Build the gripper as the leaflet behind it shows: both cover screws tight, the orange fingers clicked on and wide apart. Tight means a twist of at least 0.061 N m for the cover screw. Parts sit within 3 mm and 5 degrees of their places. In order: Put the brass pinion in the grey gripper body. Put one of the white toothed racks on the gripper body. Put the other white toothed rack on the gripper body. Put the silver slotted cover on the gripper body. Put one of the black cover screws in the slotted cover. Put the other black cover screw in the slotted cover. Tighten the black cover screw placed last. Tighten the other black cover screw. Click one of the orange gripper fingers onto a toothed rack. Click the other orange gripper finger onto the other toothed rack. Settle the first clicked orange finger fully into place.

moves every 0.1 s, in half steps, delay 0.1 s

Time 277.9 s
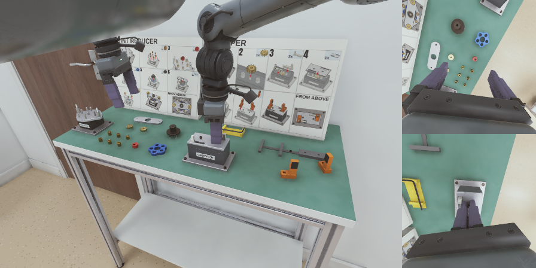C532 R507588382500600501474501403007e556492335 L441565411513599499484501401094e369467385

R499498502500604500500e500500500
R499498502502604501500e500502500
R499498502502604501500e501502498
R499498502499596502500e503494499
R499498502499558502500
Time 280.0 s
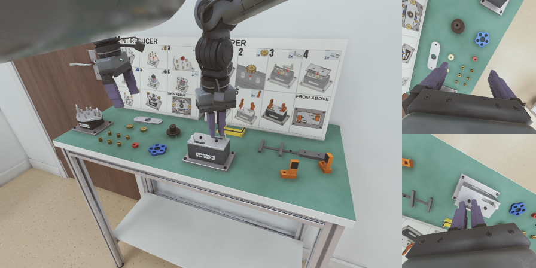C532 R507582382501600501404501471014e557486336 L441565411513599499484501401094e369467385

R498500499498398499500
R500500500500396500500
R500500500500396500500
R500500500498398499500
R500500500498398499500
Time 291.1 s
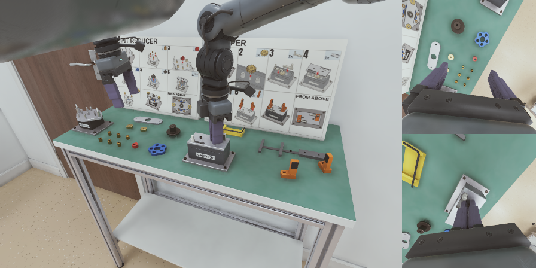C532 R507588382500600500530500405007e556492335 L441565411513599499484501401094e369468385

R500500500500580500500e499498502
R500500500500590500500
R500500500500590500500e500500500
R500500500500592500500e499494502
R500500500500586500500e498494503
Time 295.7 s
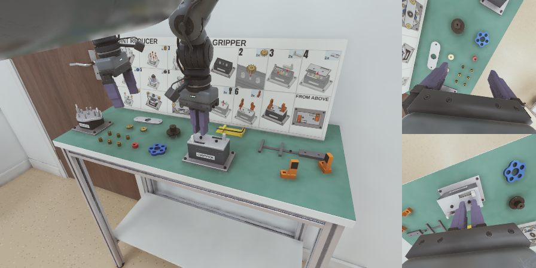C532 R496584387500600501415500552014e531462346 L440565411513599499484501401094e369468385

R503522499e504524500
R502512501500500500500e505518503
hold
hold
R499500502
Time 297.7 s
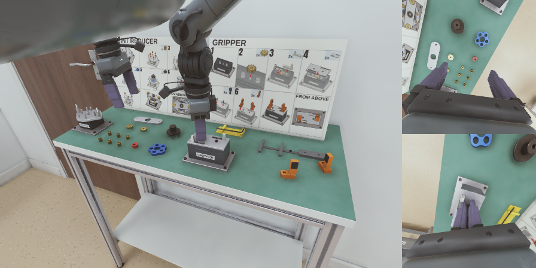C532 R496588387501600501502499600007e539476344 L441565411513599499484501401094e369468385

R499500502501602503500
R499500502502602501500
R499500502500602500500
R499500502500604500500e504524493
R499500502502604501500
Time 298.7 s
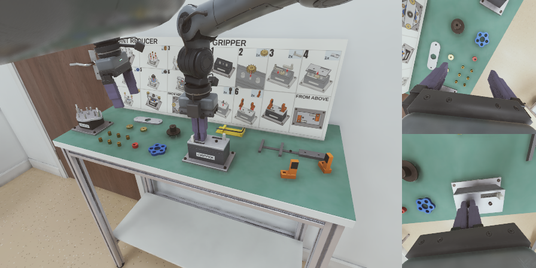C532 R496588387501600500591500458007e544492339 L441565411513599499484501401094e369468385

R499500502500602500500e497500501
R499500502500602500500e497502501
R499500502502604501500e502498501
R499500502502604501500e500502500
R499500502500602500500e501498498
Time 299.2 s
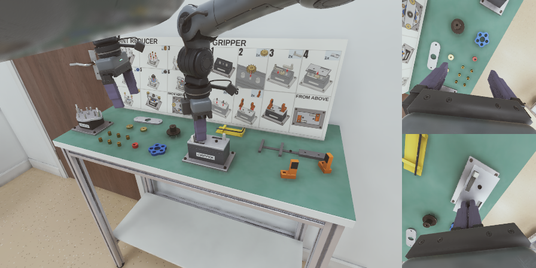C532 R496588387500600501513501401007e544493339 L441565411513599499484501401094e369468385

R499500502500602500500e497500501
R499500502502604501500e500502500
R499500502502604501500e499500502
R499500502502602501500e500502500
R499500502502602501500e499500502
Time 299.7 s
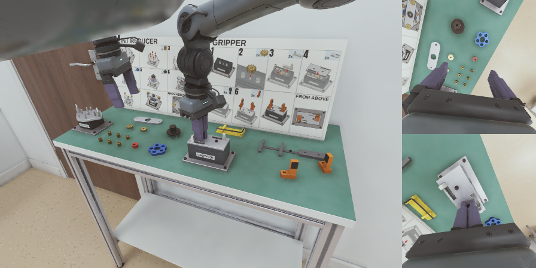C532 R496588387501600501424501435007e544493339 L441565411513599499484501401094e369468385

R499500502501596503500
R499500502499560502500
R499500502500520500500
hold
hold
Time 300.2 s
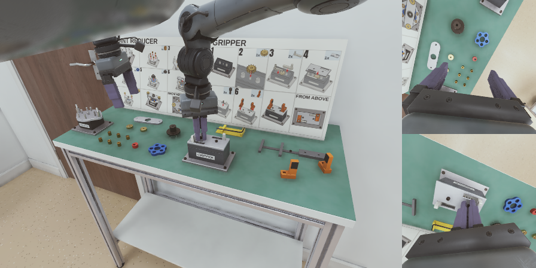C532 R496588387501600500401501486007e543494338 L441565411513599499484501401094e369468385

R499500502500500500514
R499500502500500500507
hold
R499500502502498501500
R500498500e503492502
R501478498e508474507
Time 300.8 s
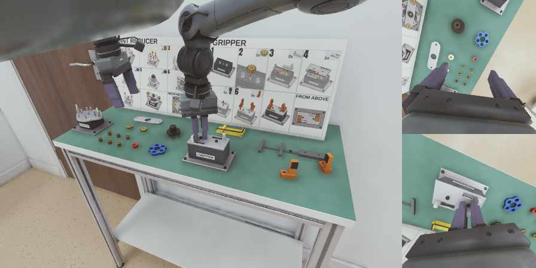C532 R496588387500600501401500486014e544494338 L440565411513599499484501401094e369468385

R498460499500492500500e510462511
R502470501500456500500e507462511
R501490498498416499500e499470509
R500500500498400499500e496470507
R500500500500398500500
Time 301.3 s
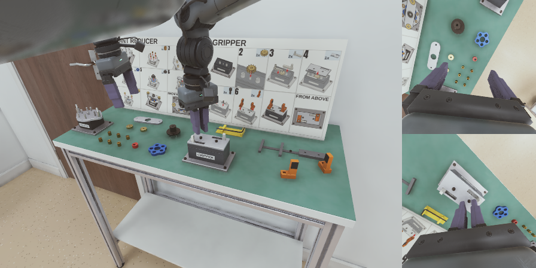C532 R496582387500600500417501445014e545486341 L441565411513599499484501401094e369468385

R500500500500396500500
R500500500500396500500
R500500500500398500500
R500500500500398500500
R500500500500398500500
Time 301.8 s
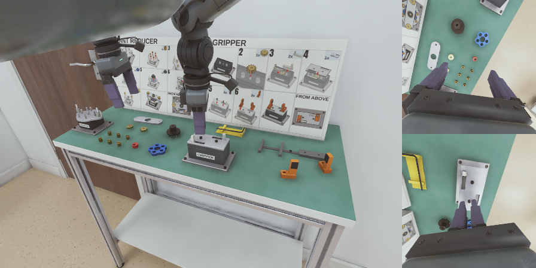C532 R496582387500600501501501400014e544479343 L441565411513599499484501401094e369468385

R500500500501398498500
R500500500501396498500
R500498500498396499500
R500498500498398499500
R500500500500398500500e492482502
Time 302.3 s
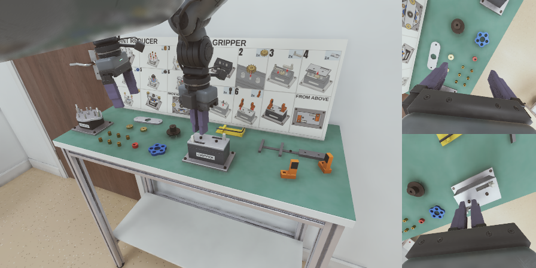C532 R496582387501600500585500447014e540471345 L441565411513599499484501401094e369468385

R500500500500396500500e497492501
R500500500500398500500e500498500
R499500502500398500500e499502502
R499500502500396500500e501500498
R500500500500396500500e499496502
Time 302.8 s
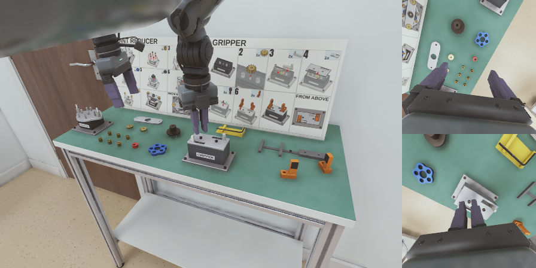C532 R496582387501600501591499542014e538468345 L441565411513599499484501401094e369468385

R501500498500398500500e499494502
R500500500500398500500e502502501
R500500500498396499500e501506498
R500500500498396499500e501508498
R500500500500396500500
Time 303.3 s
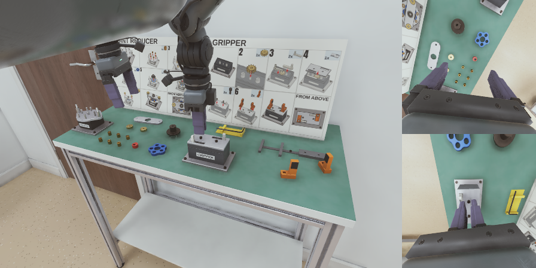C532 R496582387500600500514500599014e538468345 L441565411513599499484501401094e369468385

R502500501500398500500e496492502
R500500500500398500500
R499500497500398500500
R500502500500404500500
R500516500500440500500
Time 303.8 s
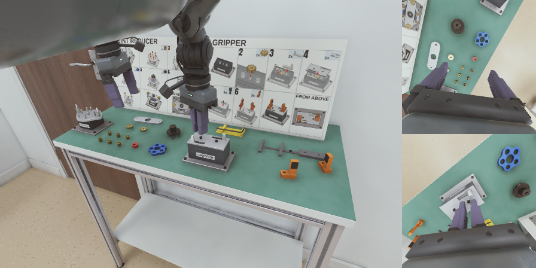C532 R496582387500600501419500559014e535463346 L441565411513599499484501401094e369468385

R500530500
R499528497
R500516500
R500508500
hold
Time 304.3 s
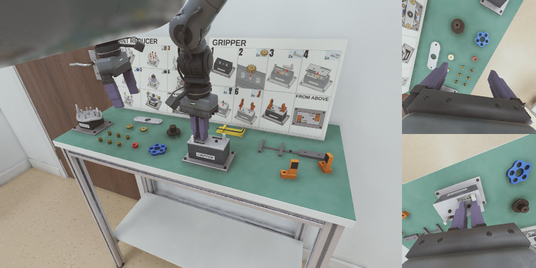C532 R496588387500600501415500552014e533466346 L441565411513599499484501401094e369468385

hold
R502500501500500500486
hold
hold
hold
hold
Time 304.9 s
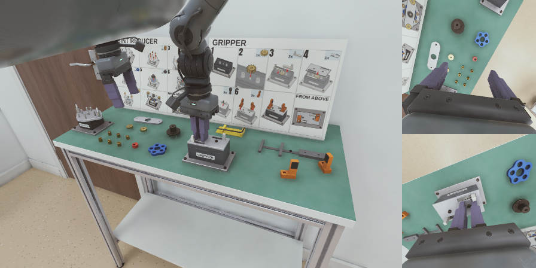C532 R496588387500600501415500552014e533467346 L441565411513599499484501401094e369468385

hold
R500498500500506500500
R500498500500544500500
R500498500500584500500
R500498500500600500500
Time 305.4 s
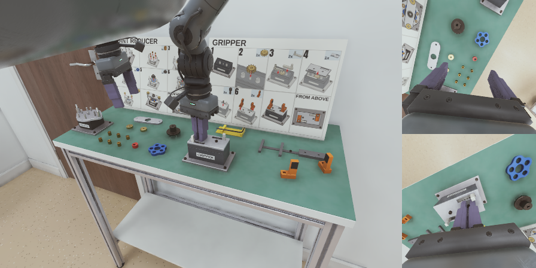C532 R496588387500600501424500564008e534468346 L440565411513599499484501401094e369468385

R500498500500602500500
R498498499499602502500
R497498501501602503500
R497498501502602501500
R499498502500604500500
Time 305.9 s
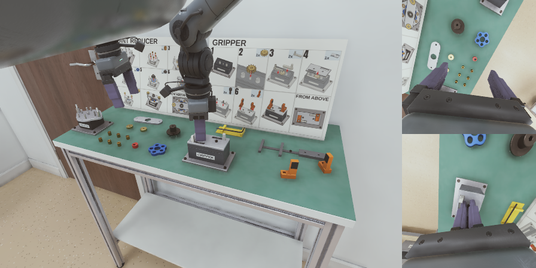C532 R496588387500600501511499599008e540477344 L441565411513599499484501401094e369468385

R499498502499602502500
R499498502502602501500
R499498502502604501500
R499498502502604501500
R499498502500602500500
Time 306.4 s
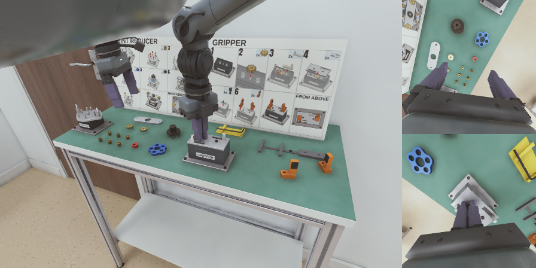C532 R496588387500600500590499544008e543486341 L441565410513599499484501401094e369468385

R499498502500602500500
R499498502502602501500
R499498502502602501500e504512493
R499500502501602503500e499498502
R499500502500602500500
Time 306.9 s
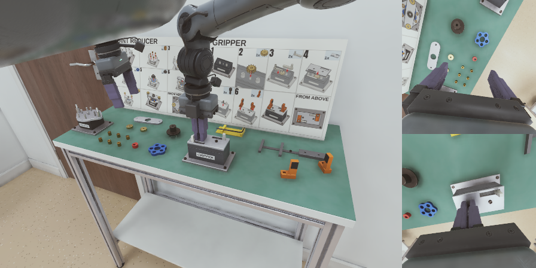C532 R496588387501600501586500449008e544493339 L441565410513599499484501401094e369468385

R500500500500604500500e500500500
R500498500502604501500e503494502
R500498500502602501500e502500501
R499498502500602500500e497500501
R500498500499602502500e500502500
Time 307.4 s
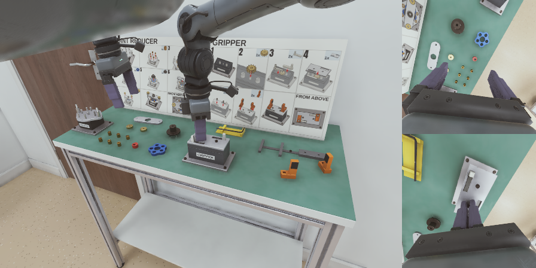C532 R496588387500600501503501400007e544493339 L441565411513599499484501401094e369468385

R500498500500602500500e500500500
R500498500500604500500e500500500
R500498500500604500500e500500500
R500498500502602501500e502498501
R500498500502596501500e503500499
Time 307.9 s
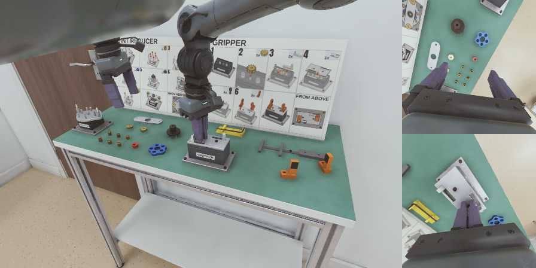C532 R496588387501600500418501443007e544493339 L441565411513599499484501401094e369468385

R500498500499560502500
hold
R500498500500502500500
hold
R500498500500500500514
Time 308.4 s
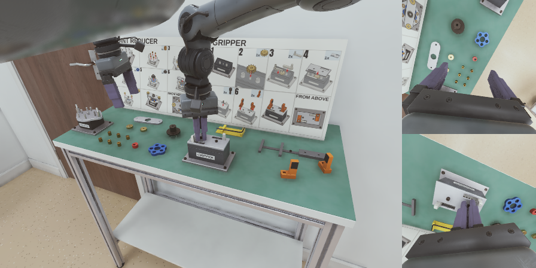C532 R496588387500600500401500486007e544493339 L441565411513599499484501401094e369468385

R500498500500500500507
hold
hold
R496496500
R497478501e503480506
R502460501500492500500e510458511
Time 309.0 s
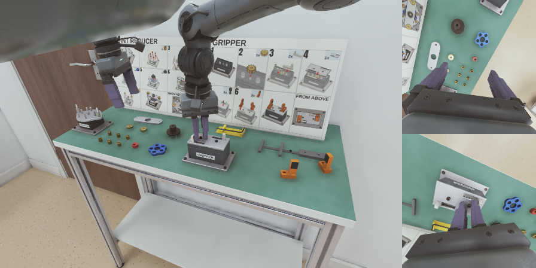C532 R496587387500600500401500486014e544493339 L441565411513599499484501401094e369468385

R500470500500456500500e505460512
R501492498500416500500e498472511
R499500497500400500500e497470510
R500498500500398500500
R499500502498398499500
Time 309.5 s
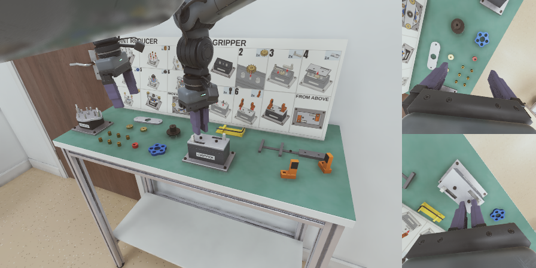C532 R496582387500600501422501437014e545483341 L440565411513599499484501401094e369468385

R500500500498398499500
R500500500500396500500
R500500500500396500500
R500500500500398500500
R500498500500398500500
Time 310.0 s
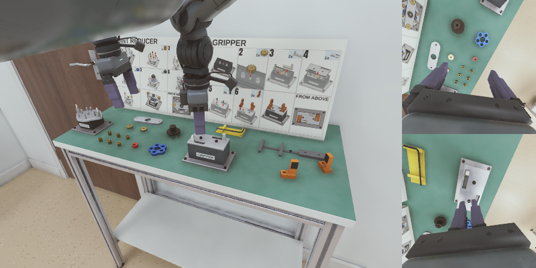C532 R496582387500600500521500402014e542475344 L441565411513599499484501401094e369468385

R500498500500396500500
R500500500500398500500
R502500501500398500500
R500500500500398500500e491486504
R500500500500398500500e499500502
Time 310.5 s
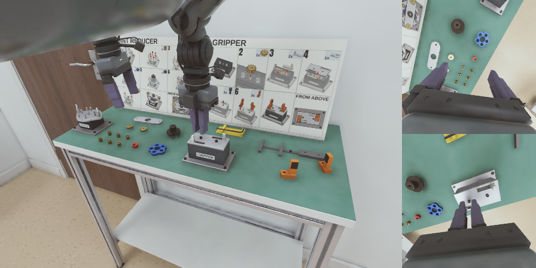C532 R496582387500600500589500455014e538468345 L441565411513599499484501401094e369468385

R500500500500396500500e500500500
R500500500500396500500e500500500
R500500500500398500500e503502499
R500500500500398500500e502500497
R500498500500396500500e503502499
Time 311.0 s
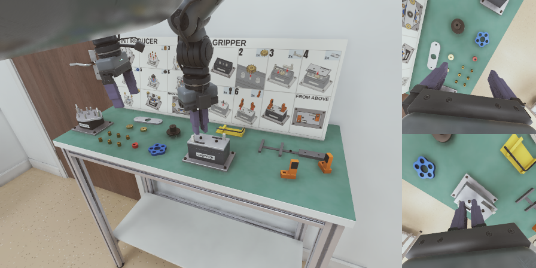C532 R496582387500600500581500559014e538468345 L440565411513599499484501401094e369468385

R500500500500396500500e500500500
R500502500500398500500e499502502
R500500500500398500500e503502499
R500500500500396500500e503502499
R500498500500396500500e495492504
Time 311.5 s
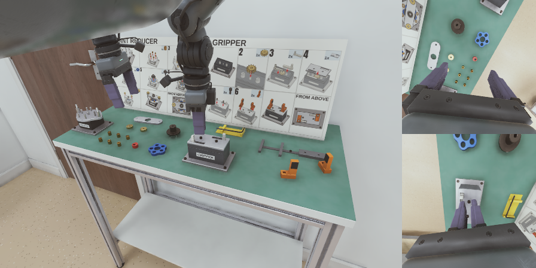C532 R496582387500600500504500600014e539468345 L440565411513599499484501401094e369468385

R500500500500398500500
R500500500500398500500
R500502500498404499500
R500516500500440500500
R500530500
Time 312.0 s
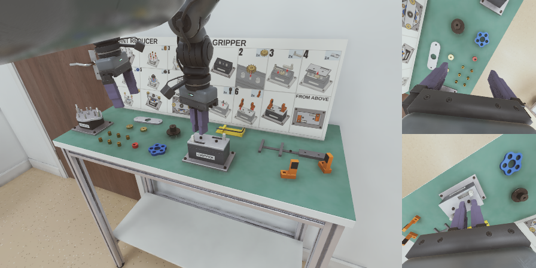C532 R496582387500600500420500559014e534463346 L441565411513599499484501401094e369468385

R501530498
R500518500
hold
hold
R500500500501500498486
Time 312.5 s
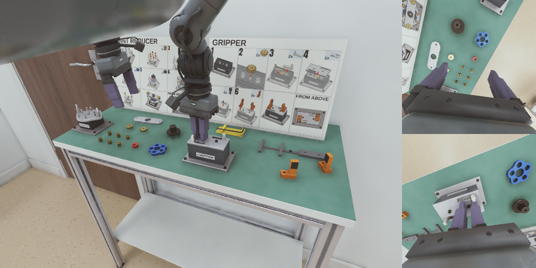C532 R496588387500600501415500552014e533466346 L441565411513599499484501401094e369468385

hold
hold
hold
hold
hold
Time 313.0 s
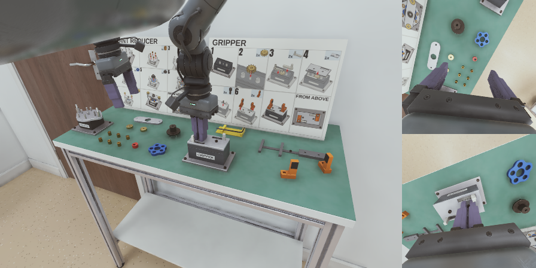C532 R496588387501600501415500552008e532466346 L441565411513599499484501401094e369468385

R499500502500508500500
R499500502500544500500
R499500502499582502500
R499500502501600503500
R499500502502604501500
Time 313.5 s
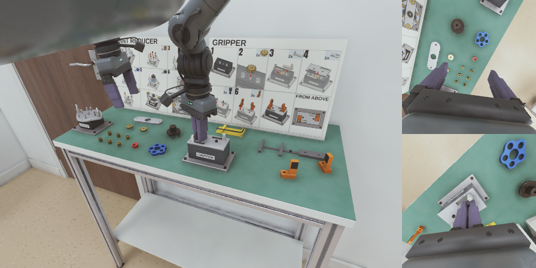C532 R496588387500600500453500588007e536471345 L441565411513599499484501401094e369468385

R500500500500604500500
R500500500500602500500
R500500500502602501500
R500500500502602501500
R500500500499602502500
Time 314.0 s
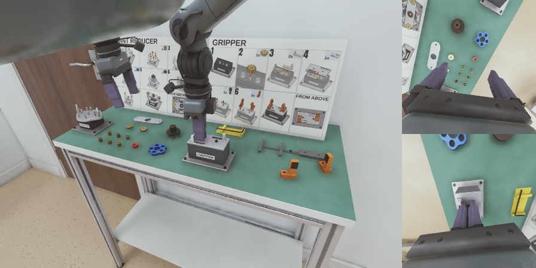C532 R496588387501600501549499587008e541480343 L441565411513599499484501401094e369468385

R497500501499604502500
R497500501502604501500
R499500502502604501500
R499500502502602501500
R499500502500602500500
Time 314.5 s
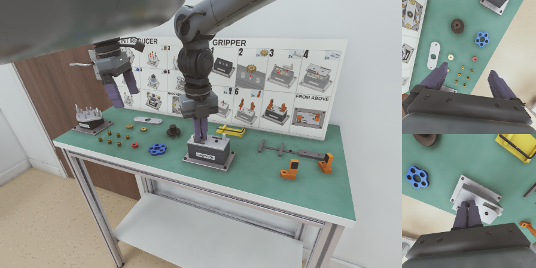C532 R496588387501600501600499506007e544489340 L441565411513599499484501401094e369468385

R499500502500602500500
R499500502502602501500e503512495
R499500502502604501500e501504498
R501500503502606501500e500500500
R501500503500604500500e500498500
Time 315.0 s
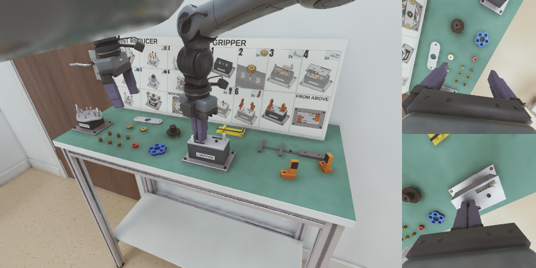C532 R496588387500600500567500426007e544493339 L440565411513599499484501401094e369468385

R501498503500602500500e501502498
R502498501500602500500e499498502
R502498501500604500500e500498500
R502498501500604500500e500500500
R502498501500602500500e503496499
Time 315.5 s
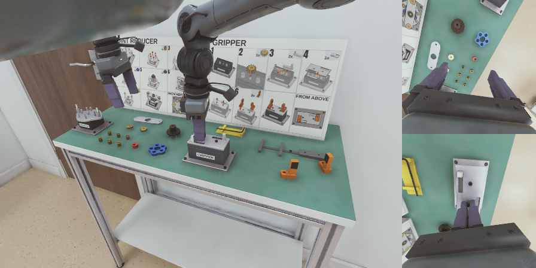C532 R496588387500600500474500404007e544493339 L440565411513599499484501401094e369468385

R500498500500604500500e500500500
R497500501500604500500e500500500
R497498501502602501500e500502500
R499498502502596501500e499500502
R499498502500560500500
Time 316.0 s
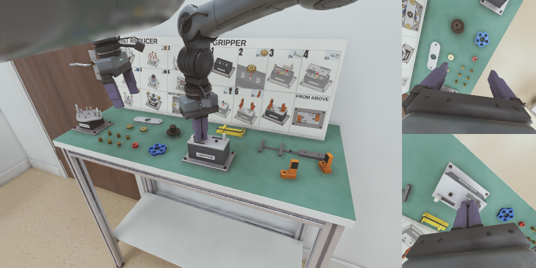C532 R496588387501600500403501477007e544493339 L441565411513599499484501401094e369468385

hold
R499498502502502501500
hold
hold
hold
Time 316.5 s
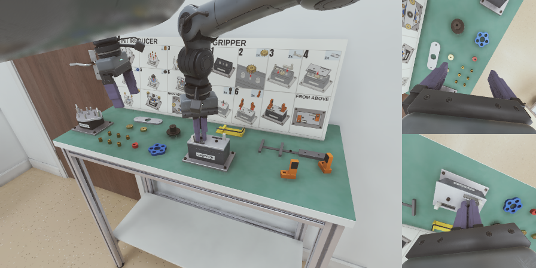C532 R496588387500600500401501485007e544493339 L441565411513599499484501401094e369468385

hold
R499498502500500500514
R499498502500500500507
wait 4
R500490500e502486504
R500466500e508466510
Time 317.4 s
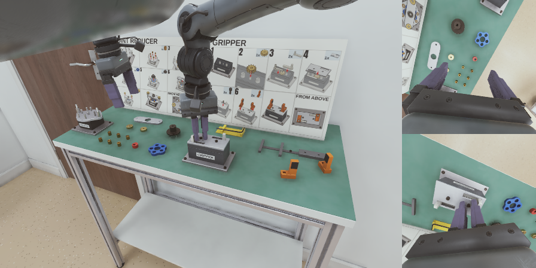C532 R496588387500600501401500485014e544493339 L441565411513599499484501401094e369468385

R500462500500476500500e507460511
R501482498498434499500e502466508
R500498500498406499500e495468509
R500500500500398500500
R500498500500396500500
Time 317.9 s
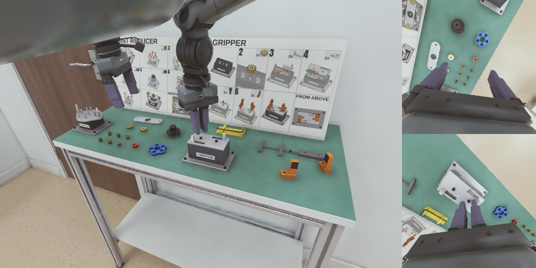C532 R496582387501600501422501437014e544482342 L440565411513599499484501401094e369468385

R501500498498398499500
R500500500500398500500
R500500500500396500500
R500500500500396500500
R500500500500398500500
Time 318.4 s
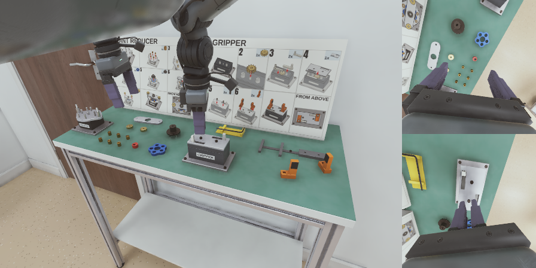C532 R496582387500600501501501400014e543476343 L441565411513599499484501401094e369468385

R500500500500398500500
R500500500500398500500
R500498500501398498500
R502500501501396498500e488482505
R500500500498396499500e495498501
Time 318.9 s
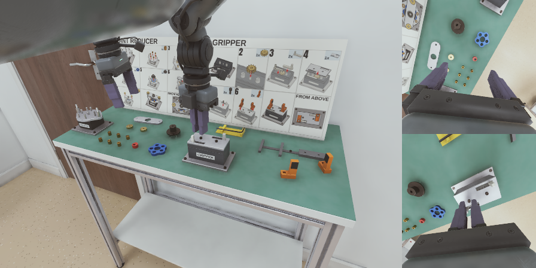C532 R496582387500600501589500455014e538468345 L441565411513599499484501401094e369468385

R500500500498398499500e498500499
R500500500500398500500e500498500 Le498500499
R501498498500398500500e502498501
R501498503500396500500e499498502
R500504500500396500500e502506501
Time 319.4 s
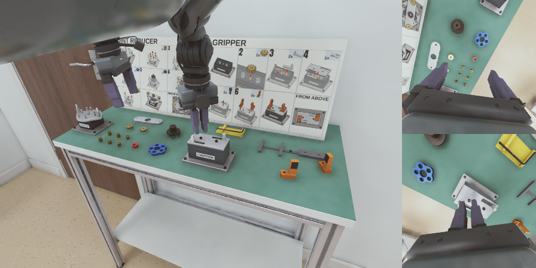C532 R496581387501600501591499542014e538467345 L441565411514599499484501401094e369467385

R498500499500398500500e503502499
R500498500500398500500e501500503
R500500500500396500500e502502501
R500500500500396500500e502502501
R500500500498398499500e496498500
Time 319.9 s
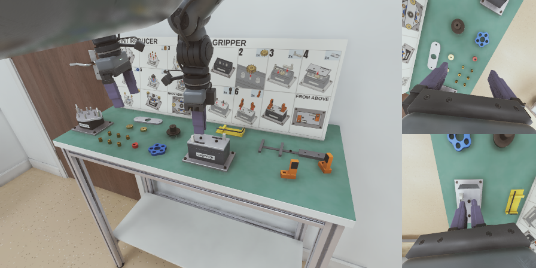C532 R496582387500600501514499599014e539468345 L441565411513599499484501401094e369467385

R500500500498398499500
R500500500500396500500
R500500500500396500500
R500508500500422500500
R500526500500464500500
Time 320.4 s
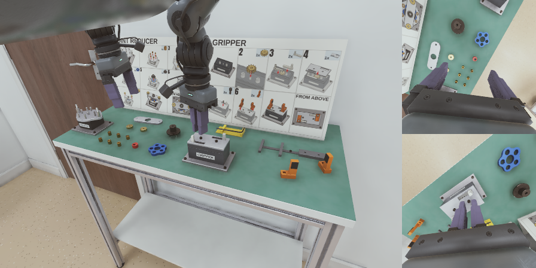C532 R496582387500600501424500565014e535463346 L441565411513599499484501401094e369467385

R501532498
R500522500
R500512500
hold
hold
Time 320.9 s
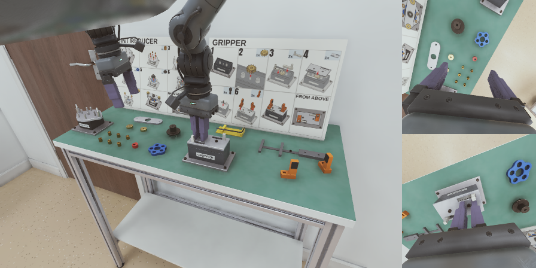C532 R496588387500600501415500552014e532466346 L441565411513599499484501401094e369467385

R500500500500500500486
hold
hold
hold
hold
hold
